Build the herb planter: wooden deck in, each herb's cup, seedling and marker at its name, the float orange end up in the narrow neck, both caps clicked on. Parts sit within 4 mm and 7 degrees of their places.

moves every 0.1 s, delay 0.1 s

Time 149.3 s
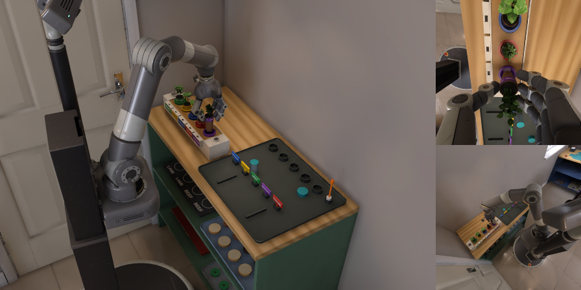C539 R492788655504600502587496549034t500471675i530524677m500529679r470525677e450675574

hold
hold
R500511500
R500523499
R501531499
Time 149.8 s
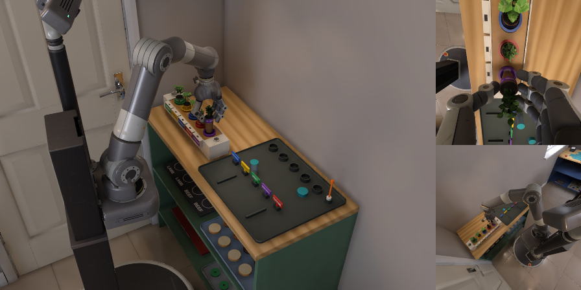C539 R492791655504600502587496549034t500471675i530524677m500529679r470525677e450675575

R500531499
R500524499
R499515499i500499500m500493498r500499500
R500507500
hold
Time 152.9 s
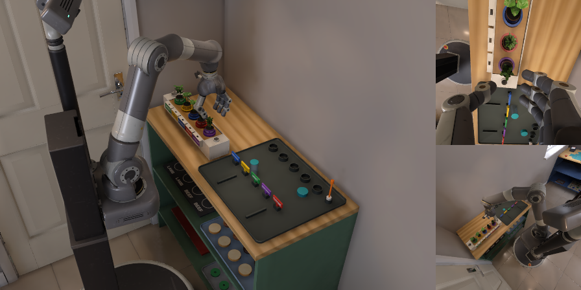C539 R497780649504600503579495561048t500463676i530535678m500535678r470536678e448673569

R523507477500482500500
R522507478500483500500
R523507478500483500500
R523507477500483500500e512503490
R523507477499483500500
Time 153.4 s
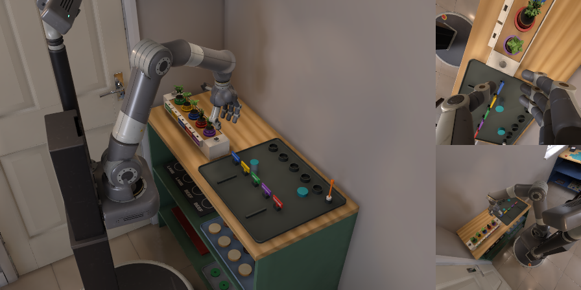C539 R510784637502600504554495584049t500463676i530535678m500535678r470536678e453673564

R523507477499482500500
R523507479500482500500
R523507478500483500500
R523507478500483500500
R523507478500482499500
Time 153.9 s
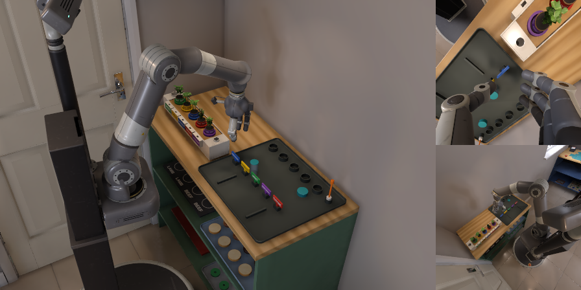C539 R521788626501600504526496596049t500463676i530535678m500535678r470536678e458675560

R523507478500482499500
R522507478500483500500
R518507482500483500500
R514508486500483500500
R513514487500488500500
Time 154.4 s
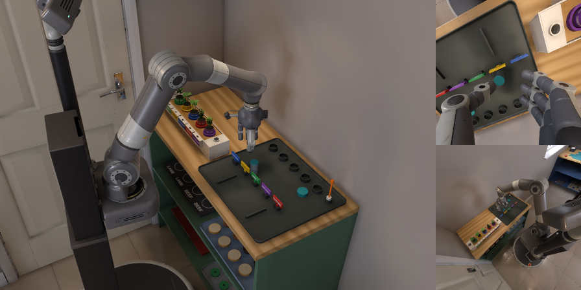C539 R534792613499600505489495599049t500463676i530535678m500535678r470536678e467678555

R513521487500494499500
R510524491500498499500
R504521496500499500500
R501512499
hold
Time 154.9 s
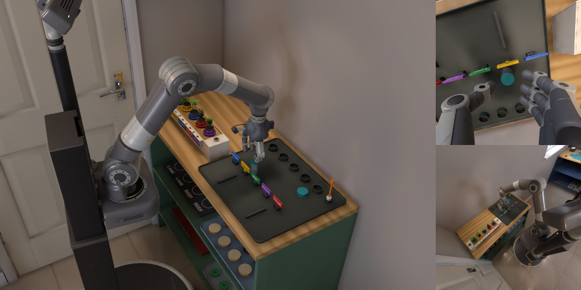C539 R539802609499600505480495598049t500463676i530535678m500535678r470536678e473682554

R499500500
hold
R500500500
hold
hold
R500509500
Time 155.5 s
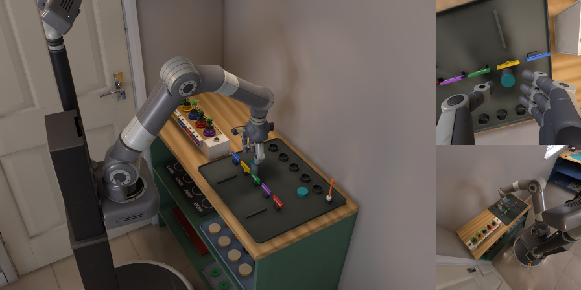C539 R539803609499600505480495598049t500463676i530535678m500535678r470536678e473682554

R500519501
R500523501499500500500
R501521501
R500512501
hold
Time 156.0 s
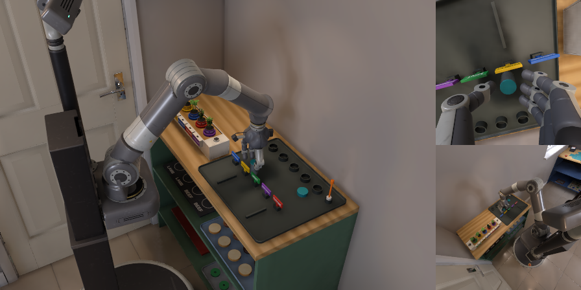C539 R539812609499600504480496598049t500463676i530535678m500535678r470536678e477685556

hold
hold
hold
Rt500508500i500491500m500491500r500492500
Rt500512500i500488500m500488500r500488500
Rt500502500i500499500m500499500r500499500
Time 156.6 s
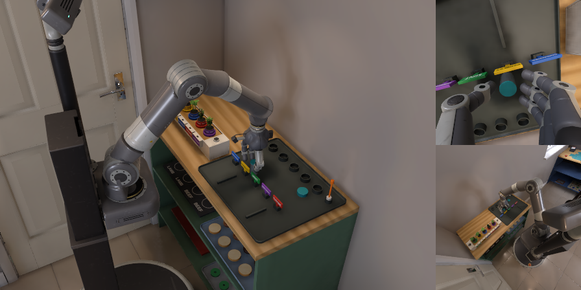C539 R539813609499600504480496598046t500464676i530534678m500534678r470534678e478686556

Rt500505499i500498499m500498499r500497499
Rt500501500i500499500m500499500r500499500
Rt500505499i500495499m500495499r500495499
Rt500507498i500494499m500494499r500495499
Rt500509498i500495499m500494499r500495499
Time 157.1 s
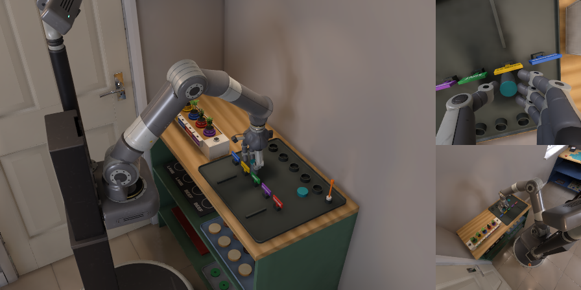C539 R539813609499600504480496598033t500471675i530526678m500527678r470527678e478686556

hold
Ri500497499m500493498
Rm500491498r500498500
Ri500498500m500490498r500498500
Rt500506498
R501497501t500507498
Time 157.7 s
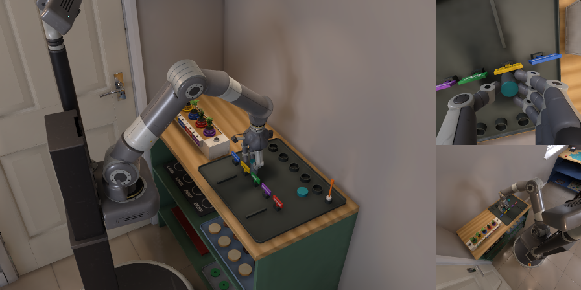C539 R539813609499600504480496598030t500474675i530520676m500528678r470522677e478686556

R502490502
R505490507
R511497514
R513505517500500500500
R511509513i500499500m500489497r500499500
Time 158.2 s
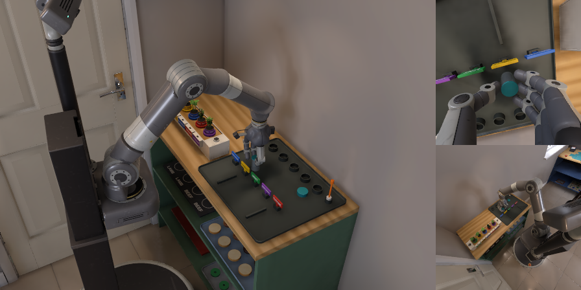C539 R541810613499600504480496598030t500475675i530520677m500528679r470521677e479686558

R505508507
hold
hold
R500500500
hold
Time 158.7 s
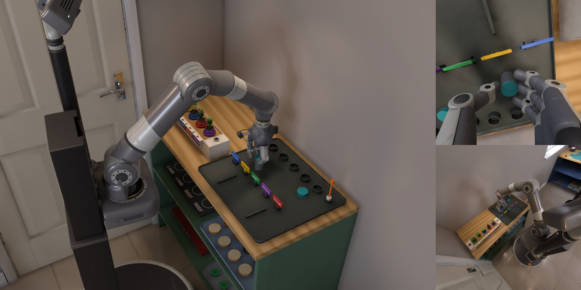C539 R544813616499600504480496598030t500474675i530519677m500528679r470520677e482690560

Rt500503499m500494499
Rt500500501m500499500
Rt500498500i500502500m500501500r500502500
Rt500497500i500503500m500503500r500503500
Rt500496499i500505500m500504499r500505500
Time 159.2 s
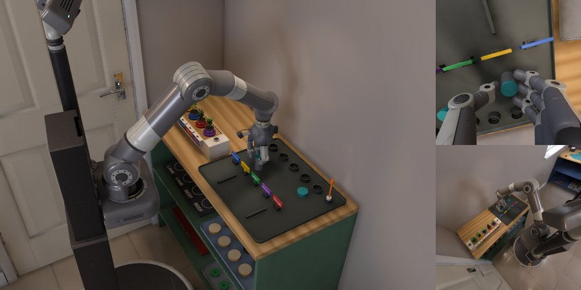C539 R544813616499600504480496598032t500473676i530519677m500529679r470520677e482690560

Rt500492500i500511501m500507500r500510501
Ri500511501m500504499r500510501
R500500500m500502500
Ri500505501m500499500
Rm500499500r500502501
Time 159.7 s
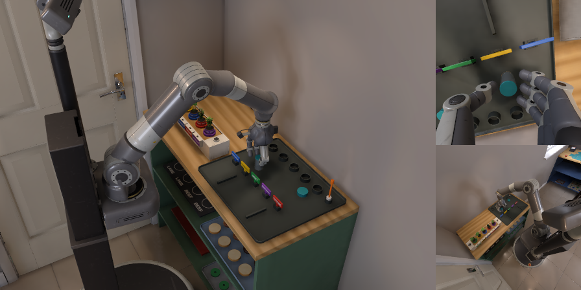C539 R544813616499600504480496598045t500466675i530531678m500534678r470531678e482690560

Rr500502500
Rr500501500
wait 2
R500490499t500507501i500491500m500491500r500492500
R500481498500501500500t500511501i500487500m500487500r500488500
R499483496501505499500t500511500r500488500
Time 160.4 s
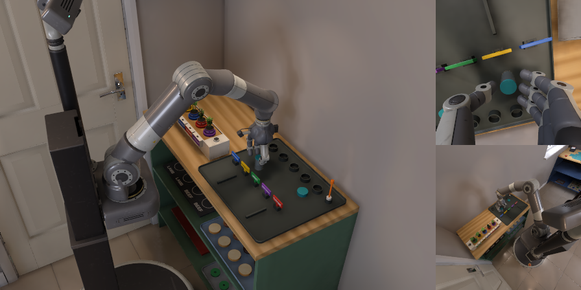C539 R544809616499600504481496598034t500469676i530527679m500527679r470527678e480688559

R498491493502510499500t500505500r500495500
R498497489502515499500i500499500m500499500r500499500
R497498487503518499500t500507498i500496499m500496499r500497499
R496498487503518499500t500503500i500499500m500499500r500498500
R497498486503518499500t500506498i500496499m500496499r500497499
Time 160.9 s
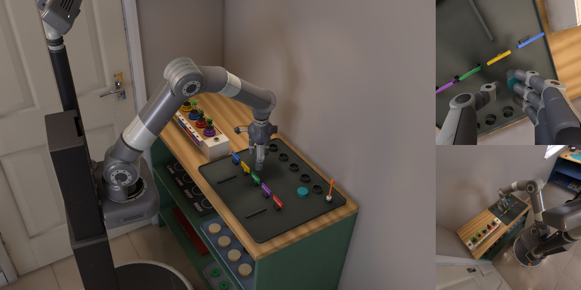C539 R543806611503600508505492600020t500477675i530520678m500520678r470521678e475684557

R497499485503518499500t500500501i500501500m500501500r500500501
R497499486503518498500m500501500
R497499487503519498500
R497498487503519499500
R497498486503518499500
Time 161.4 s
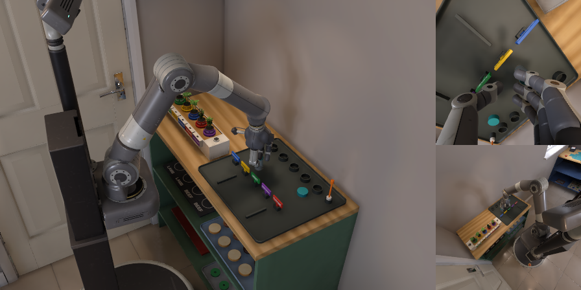C539 R542805603510599512542485589019t500478676i530520678m500520678r470520679e467678554

R496499485503518499500
R496499486503518498500
R497499487503518498500
R497498487503518499500
R496498487503518499500
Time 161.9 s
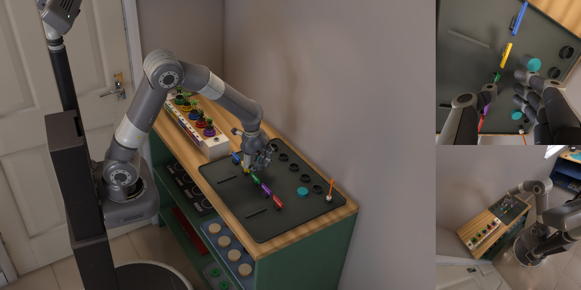C539 R540805595517598513570478568019t500478676i530520678m500520678r470520679e459674553

R497499488503518499500
R498500490503517499500
R498503492502511499500
R498506494501506499500
R499505497
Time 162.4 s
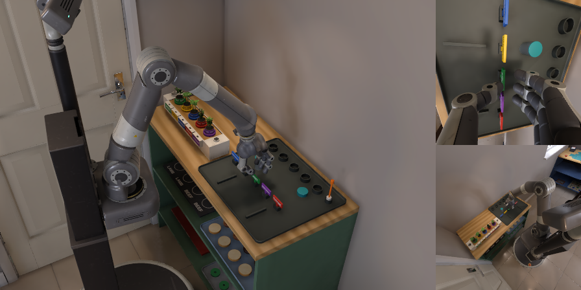C539 R539805590522597513584474548019t500478676i530520678m500520678r470520679e456673553

hold
hold
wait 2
R500509500
R500517500
R500521500500499500500
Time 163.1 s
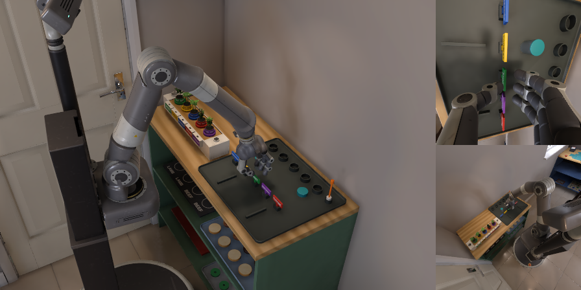C539 R539808590523597513584474547019t500478676i530520678m500520678r470520679e457673553

R500518500
R499511500
hold
hold
hold
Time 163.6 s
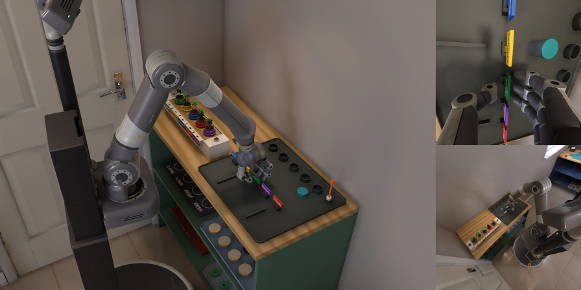C539 R539815590523597513584474548019t500478676i530520678m500520678r470520679e462676554

Rt500506500i500495500m500495500r500494500
hold
Ri500495500m500495500r500494500
Rt500506500i500495500m500495500r500494500
Rt500505500i500495500m500495500r500494500
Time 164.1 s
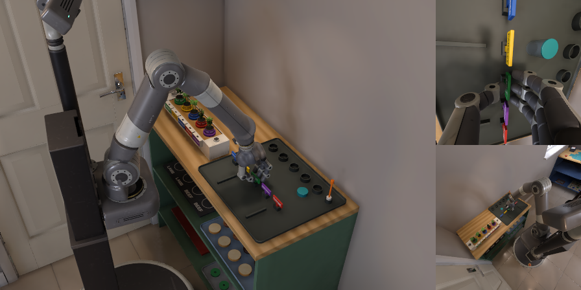C539 R539815590523597513584474548009t500483676i530515678m500515678r470514679e462676554

Rt500505500i500495500m500495500r500494499
Rt500501500i500499500m500495500r500498499
Rt500503498i500499499m500499499r500498499
Rt500506497i500497499m500499499r500497499
Rt500509496i500496498m500498498r500495498
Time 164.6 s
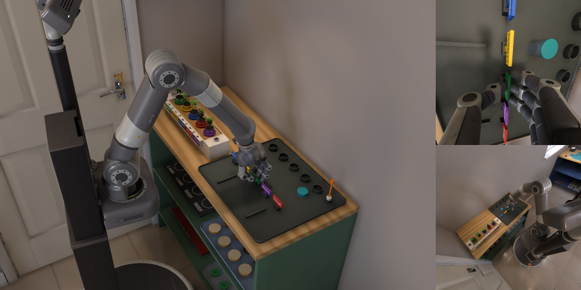C539 R539815590523597513584474548003t500485676i530513678m500512678r470511679e462676554

Rt500509496i500495498m500496498
hold
Rm500497499
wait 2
R500489500
R499477501
R491470505
R480470511500500499500
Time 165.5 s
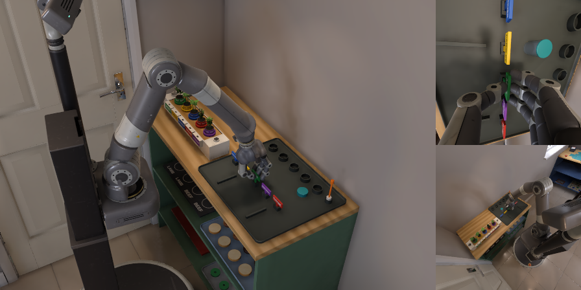C539 R539810590523597513584474548002t500486676i530512678m500512678r470510678e458674554

R468477518501500498500
R460484523502500498500
R457488526501500498500
R456489526501500497500
R455489526502500497500
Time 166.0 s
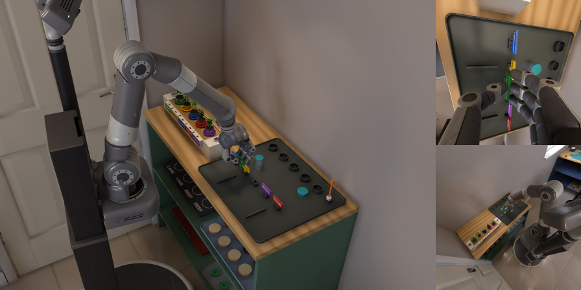C539 R521798601527595514583470547002t500486676i530512678m500512678r470510678e438668553

R455489526502500498500
R456489526502500498500
R456489526502500498500
R457489528502500498500
R458491530501500498500
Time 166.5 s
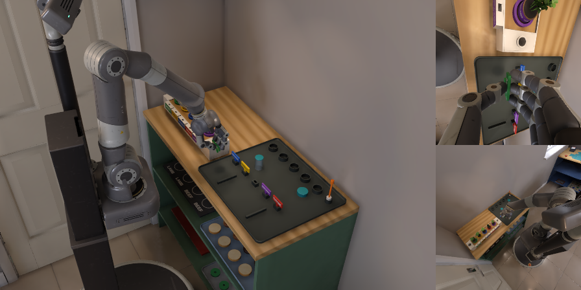C539 R494792617533593518581463546002t500486676i530512678m500512678r470510678e415666549

R461493534501499498500
R464495537502500498500
R467497541503500497500
R470500543502500497500
R473502545502500498500
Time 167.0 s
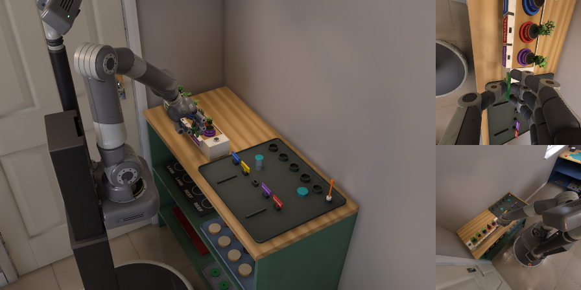C539 R474788637539590520578456545002t500486676i530512678m500512678r470510678e416666552

R476504547502500498500
R477504547502500498500e548507531
R477504548503500497500e544511536
R478504548503500497500
R478504547502499497500
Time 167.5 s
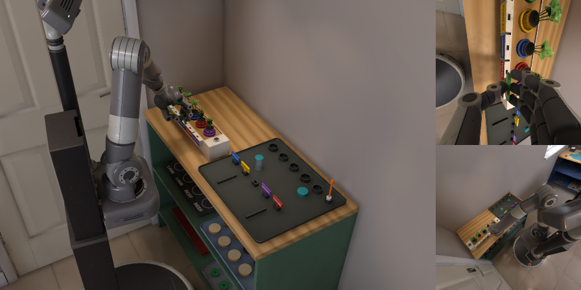C539 R461790660542588523577452543002t500486676i530512678m500512678r470510678e436669566

R478504547502499497500
R477504547502500497500
R477504547502500497500
R478504547503499497500
R479503544503499497500
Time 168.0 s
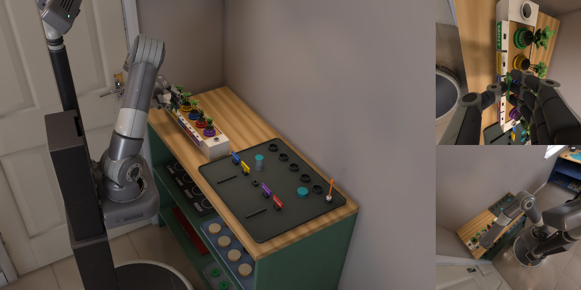C539 R448793690547584525574446541002t500486676i530512678m500512678r470510678e444683596

R480503540502500497500e494523535
R486506529502500498500
R493508517
R497505506501499499500
hold
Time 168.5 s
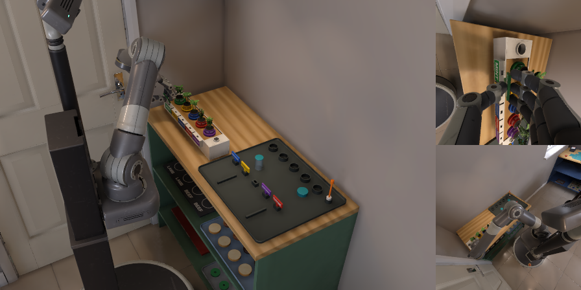C539 R440795706550582527572443540002t500486676i530512678m500512678r470510678e442691608

hold
hold
hold
hold
hold
R499502502500499500500
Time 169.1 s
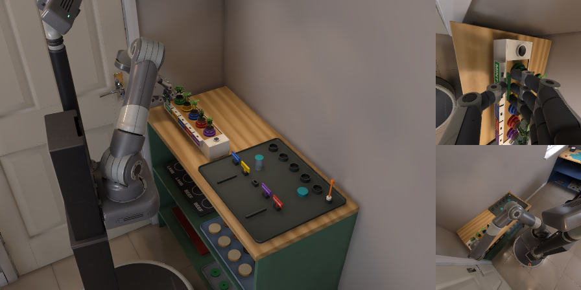C539 R440796706551581528571442540002t500486676i530512678m500512678r470510678e442691608

R497504504500498500500
R496505504
R497506502
R500505501
R501503501
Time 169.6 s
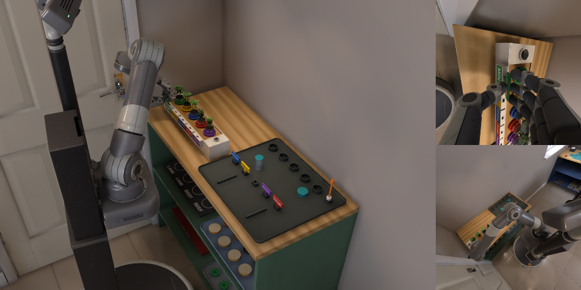C539 R439799708550581529570442541002t500486676i530512678m500512678r470510678e441693610

R501502500500500501500
R502502499499500503500
R503502499497500505500
R502501500497500505500
R501500500498500505500
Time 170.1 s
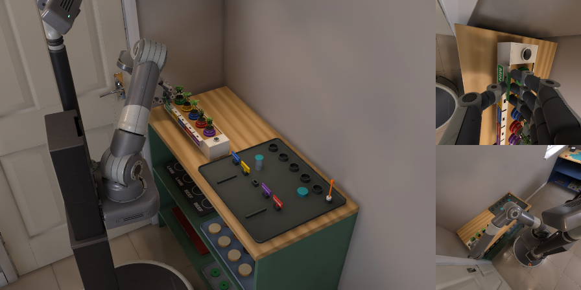C539 R439799707546585527573447543002t500486676i530512678m500512678r470510678e443693610

R501500501498500504500
R501501502497500504500
R501501502497500504500
R503501502
R505502502500500501500
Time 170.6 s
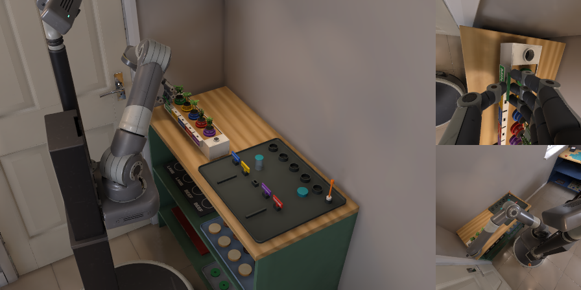C539 R440799708540589523577454545002t500486676i530512678m500512678r470510678e447695610

R506503502500500501500
R506504503
hold
R502502500
hold
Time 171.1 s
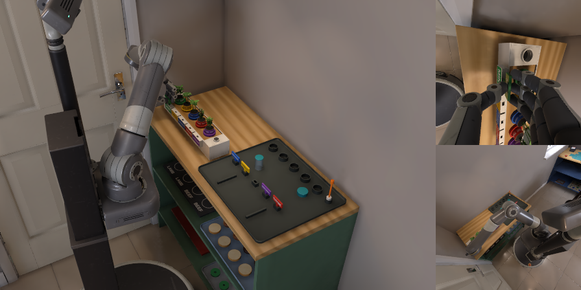C539 R442800709539589523577455545002t500487675i530512678m500512678r470511679e448696611

Rt500507498i500494498m500495498
R501501500
R502503501
R504506501
R504508501
R503507501500500500500
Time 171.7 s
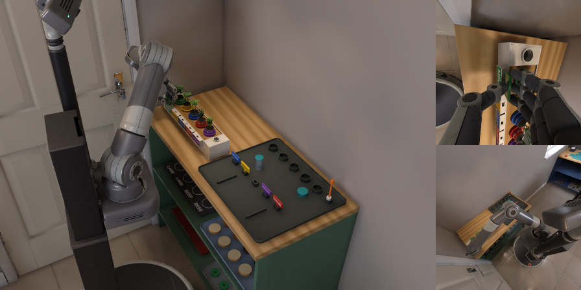C539 R443802709539589522577455545002t500487676i530512678m500512678r470511679e448697612

hold
R502501501500500500500
hold
hold
Rt500505498i500496498m500496498r500496498
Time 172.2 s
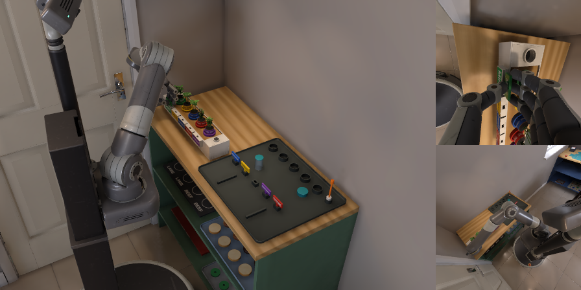C539 R443804710538590522577456545002t500487676i530512678m500512678r470511679e449697612

Rt500502499i500498499m500499499r500498499
Rt500499500i500501500m500501500r500501500
Rt500498500i500502500m500502500r500502500
Rt500496500i500503500m500503500r500503500
Rt500496500i500504500m500504500r500504500
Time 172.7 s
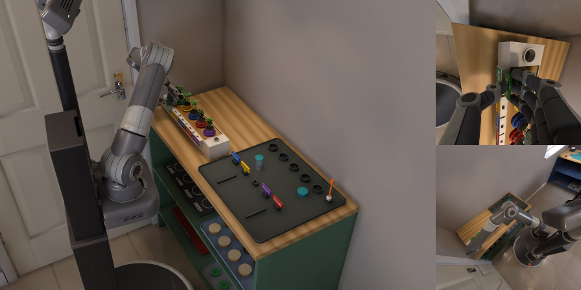C539 R443804710538590522577456545007t500484676i530515679m500515678r470514679e449697612

Rt500493500i500505500m500505500r500506499
Rt500495500i500503500m500503500
R499499500t500497500r500503499
Rr500501500
hold
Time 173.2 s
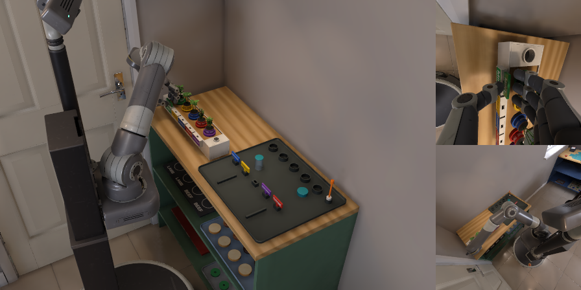C539 R443803710539590522577455545017t500479676i530519679m500519678r470519678e449697612

hold
R498490499t500499500i500501499m500501500r500501500
R497479498
R495467496500500501500i500501500
R493463493e498486485
R498469488499500501500
